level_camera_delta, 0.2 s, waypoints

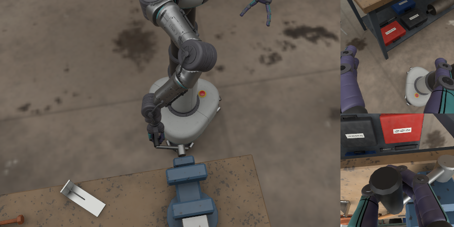R -73 1179 437, 7 94 -34, 99 -2 16, 0, tips 0 2 93, 8 -7 93, -8 -6 93. L 270 1040 843, -38 57 -73, -86 8 51, 83, tips 0 50 96, 8 -49 97, -8 -49 97. Camera 2137, -2 91 42, 100 3 0

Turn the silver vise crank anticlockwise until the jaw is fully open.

R556469509500500500500t500520481i500485487m500484486 L502500501500500500500
